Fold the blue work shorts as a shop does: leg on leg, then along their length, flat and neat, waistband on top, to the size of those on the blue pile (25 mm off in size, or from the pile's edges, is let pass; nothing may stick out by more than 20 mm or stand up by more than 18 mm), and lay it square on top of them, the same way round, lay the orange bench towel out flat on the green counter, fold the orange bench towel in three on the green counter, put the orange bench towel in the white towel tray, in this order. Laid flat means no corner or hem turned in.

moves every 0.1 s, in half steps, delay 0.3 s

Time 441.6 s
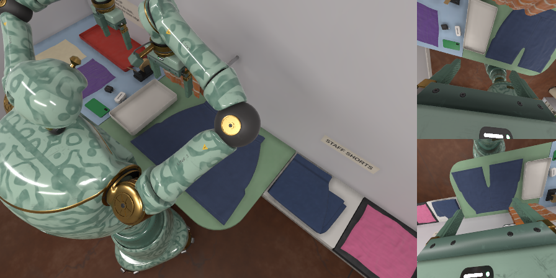C559 R472636378501600501421500562110e512603321 L415653447499600500579500439110e344616440

hold
R500502500 L500502500
R500510500e500508500 L500510500e499504499
R500520500e500516500 L500520500e500512497
R500528500e500526500 L500528500e500522500
R500536500e503534500 L501536499e500530500
R500544500e506540503 L501544499e500538503
R500550500e509546505 L500550500e499542504
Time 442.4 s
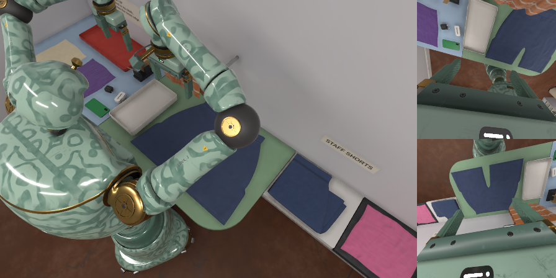C559 R472639378501600500421500562110e512607321 L415656447499600500579500439110e344619440

R500552500e510548507 L500552500e499542504
R500546500e509544505 L500546500e500538503
R501540499499500501500e506540505 L500540500499500501500e500530500
R501540499e506540505 L499540499e500526497
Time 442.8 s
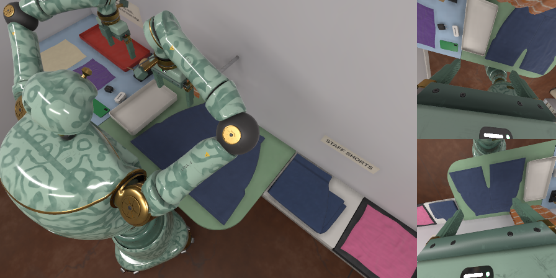C559 R472650378501600500421500562110e514617322 L415667447499600500579501439110e344628441

R500542500e507542507 L500542497e498520493
R500538500e507540507 L501540499e498516490
R499540499e507540507 L501544501e501520493
R499540499e507542507 L504546504497500500500e504530501
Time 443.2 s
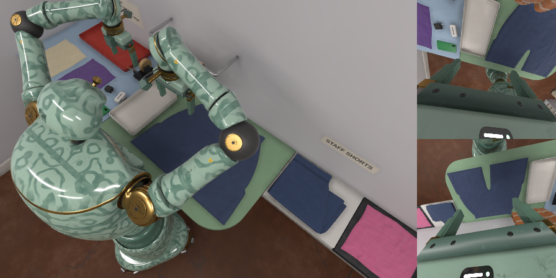C559 R473659378500600500421500562110e516626323 L415677447499600499579501439110e343634440

R500540500e509542508 L507550507496500502500e509540508
R500538500e509542508 L506552508497500503500e510544512
R500540500e509542508 L508554510497500503500e512546514
R499542499e510544509 L508556510497500503500e512548516
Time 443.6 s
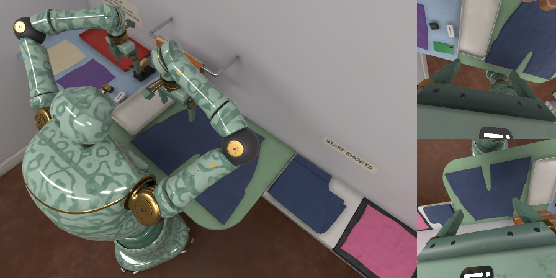C559 R472668378500600500421500562110e518635325 L416687448499600498580500439110e344640441

R499538499e510542509 L508552510496500502500e512548516
R501538499e509540508 L508552510496500502500e512546516
R501540499e509540508 L506552508497500503500e512546516
R499538499e509540511 L506552508497500503500e513546515
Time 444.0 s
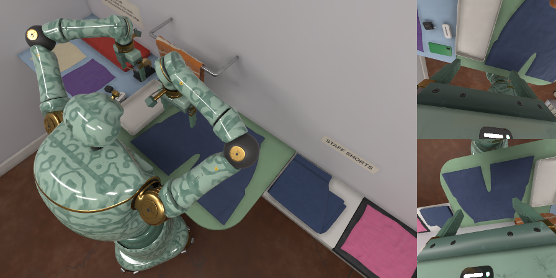C559 R472678378500600500421500562110e520644327 L417699450496600496579501439110e347650444

R499538499e509542511 L508554510494500503500e514548518
R499538499e509542511 L508556510e514548518
R499540499e510542512 L509558511497500503500e515550519
R500536497e510540512 L508554510496500504500e516548518
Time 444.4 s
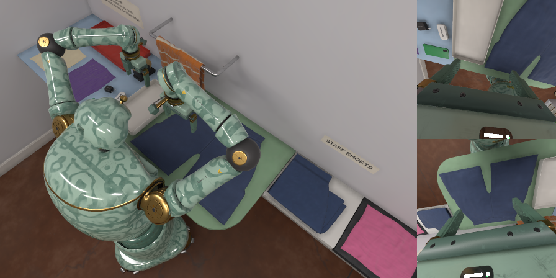C559 R473686378500600500421500562110e522653329 L419711452494600493579500439110e350661448

R500534497e509538511 L508550510e515546516
R497530497e506536511 L506542508497500503500e512542514
R497520497501500499500e505528510 L503530506e509534511
R497510497e502516507 L501518501499500501500
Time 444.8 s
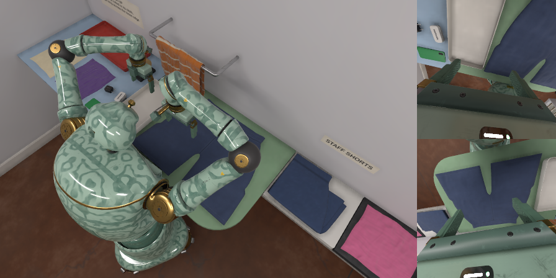C559 R473695378500600500421500562110e524662331 L421723455492599490579501439110e353671451

R497502494
R498500496
hold
hold
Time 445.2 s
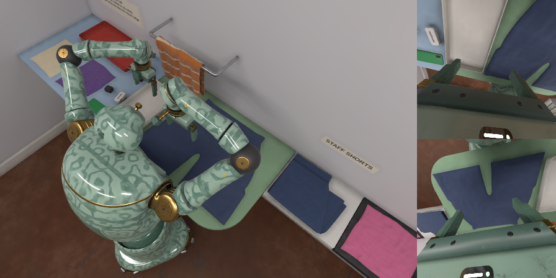C559 R472698378501600501421500562110e524666333 L422729456490599489579501439110e354676453

hold
R499504499500504500460 L508504500503500497460
R499510499500510503460 L520506499505502494460
R499516501502514504460 L531512499511502491460
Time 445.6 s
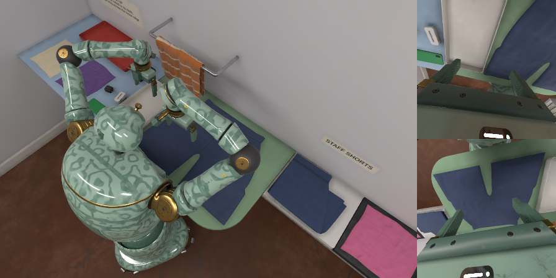C559 R472698378501600501421500562110e524666333 L422729456490599489579501439110e354676453

R499520504502518504464 L540516498514500488462
R495526506502522504500 L547518499516502485500
R490530508502526507500 L552520499518502484500
R490530508502528507500 L555522499519502482500
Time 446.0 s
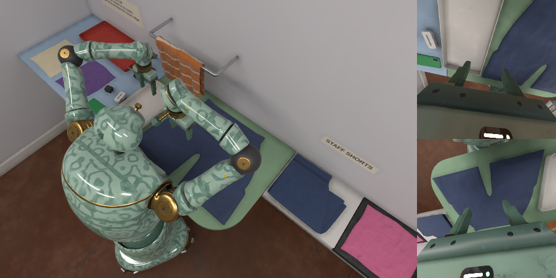C559 R472701378499600501427498568070e526669333 L427731456495600495579500439056e357677454

R489530509502528507500 L555522499520502483500
R485532511502526507500 L551520500520502483500
R484532512502526507500 L551520500519502482500
R482532514503528506500 L548522501519502482500
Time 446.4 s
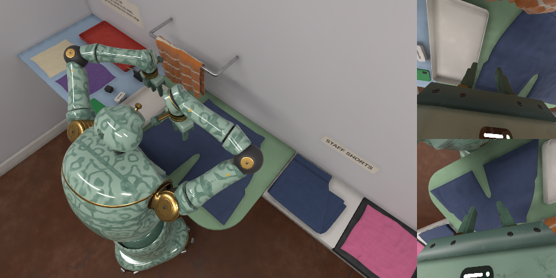C559 R470707380495600503442494581046e529674336 L439736455507599508578500437041e362678456

R482532514503528506500 L547522502522502482500
R479532514502526507500 L544522502522502482500
R479534514502526507500 L543520504519502482500
R478534515503528506500 L543520504519502482500
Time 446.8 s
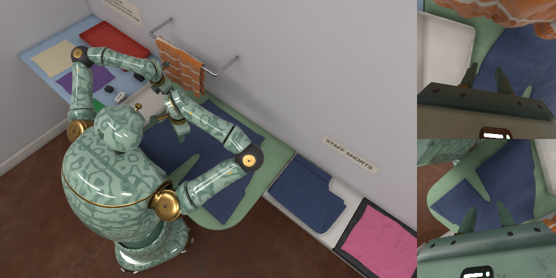C559 R466715383491599506460490591046e530679340 L450741456519596522577500436041e368680457

R478534515503528506500 L540520504519502482500
R475534515500526508500 L537522504516502485500
R474534517501524511500 L534522504512500490500
R470536518502524513500 L533520506511500491500
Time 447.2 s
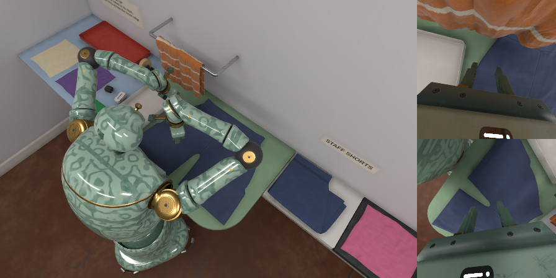C559 R462722386488599510480487597046e530684346 L459746456532588536575500434041e374683458

R464536519502526513500 L533520506510500492500
R457536520502526513500 L530520506508500491500
R454538523502524513500 L529520507508500491500
R452538524501524514500 L527522506510500492500
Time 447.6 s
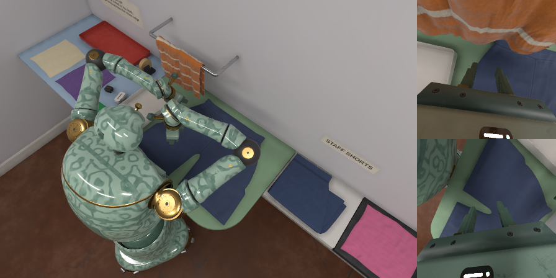C559 R456730390482597514500486599046e529690352 L467750458538582543575500434041e381687459

R449538524501524514500 L527522506510500492500e528514499
R449538524502524513500 L527520506508500491500
R447538525502526513500 L526520507508500491500
R447540525502526513500e471546541 L526522507510500492500
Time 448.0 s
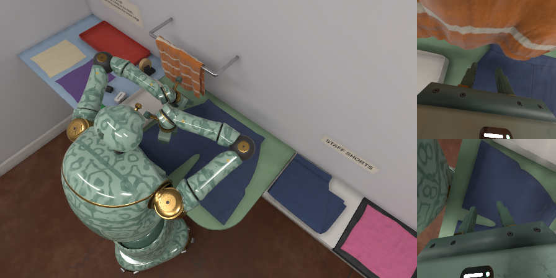C559 R446739396475595518520487597046e525698360 L473756459543576548575500433041e387691459

R447542525502524513500 L527522509510500492500
R447542525502522513500 L527520509507500493500
R447540525501522511500 L527520509505500494500
R447542525498520511500 L526520510504500496500
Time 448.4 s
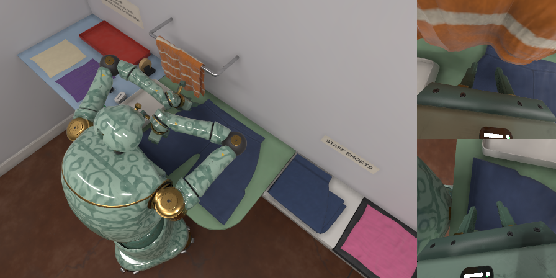C559 R434748401470592524539488591046e519707369 L480760461547570553575500433041e392696459

R447542525498516511500 L527522511503500497500
R447544525499516510500 L527522511
R447544525500516508500 L526520513501500499500
R452540524500514508500 L525518512503500497500
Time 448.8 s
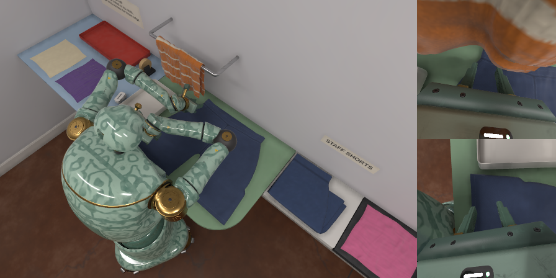C559 R422757407466590528554494584046e510716377 L486765463550567556575500434041e397701459

R457534520500512508500 L520516510
R468528517499510507500 L516512506
R479518511499506504500 L510508504
R489508503
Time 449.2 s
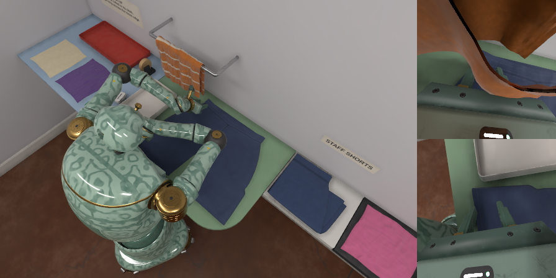C559 R411766412463588532563498578046e502724381 L492770466551565557575500434041e401705458

R496502502 L500500500
hold
hold
R497502500 L501502501
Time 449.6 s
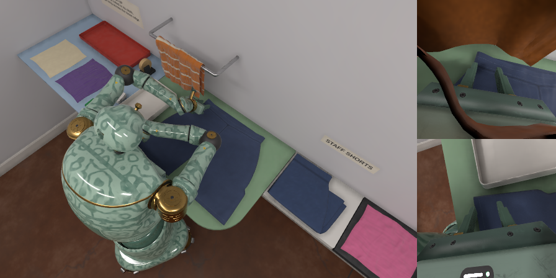C559 R407770414462587532566500575046e499727382 L494772467551565557575500433041e402707458

R496508502 L503504506e508498497
R492512503 L508508510
R489516506 L510510512
R486520509500502500500 L512516516
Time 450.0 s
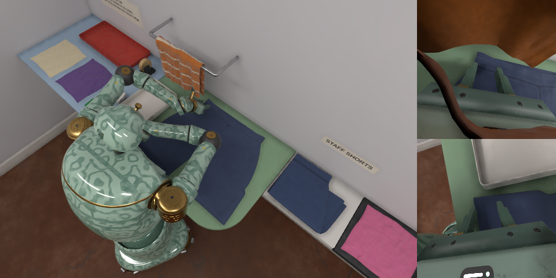C559 R407771415462587532565500576046e499727382 L494772467551565557575500433041e403706457

R483522509 L512516519
R483522509 L512516516
R488518508 L511512515
R490512505 L508508510
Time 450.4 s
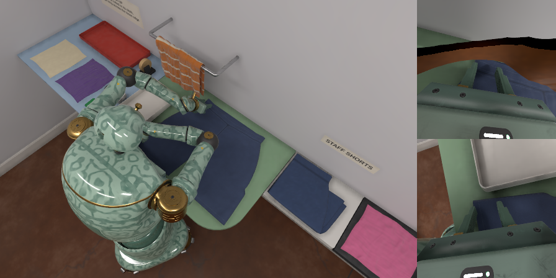C559 R404775417463587532566501575046e495730383 L497776471551565557575499433041e404709457

R493508502 L506506505
R496504502 L503502503
hold
hold
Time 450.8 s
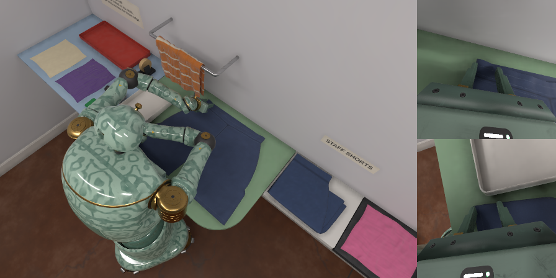C559 R402779418463587533566500575046e493732384 L499778474551565557575500433041e406711456

hold
hold
hold
L499498499
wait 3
R500502497 L499500499
R500504497 L499504499
R500504500 L500506500
R500504500 L501504499
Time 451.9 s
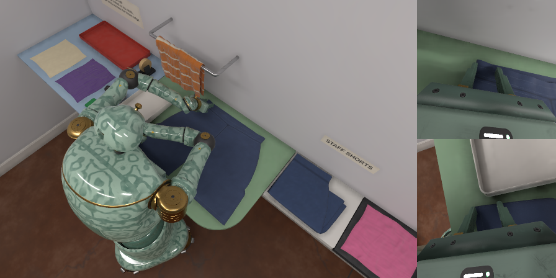C559 R401779418462587533566500575046e493732383 L499778474551565557575499433041e406712456

R499504499 L500504497
L499506499
R500504500 L499506501
L500506500
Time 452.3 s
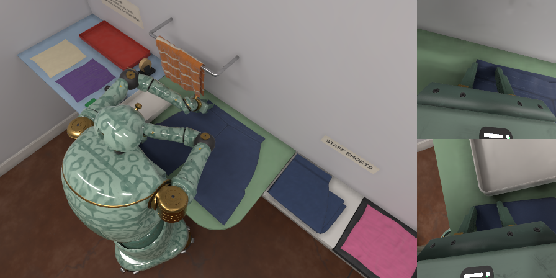C559 R401780418462587533566500575046e493733383 L499779474551565557574499433041e406712456

hold
R500504500500500500500
hold
hold
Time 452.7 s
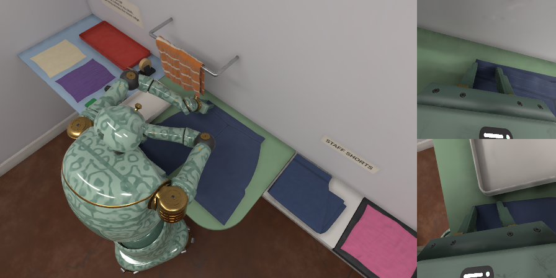C559 R401780418462587533566500575046e493733383 L499780474551564557575500433041e406713456

R500504500500500500497 L500506500500500500497
R501504501 L501506499
R504504504499500499497 L503504497499500501497
R505504507 L504506496
R505504507500500500497 L504506496499500501497
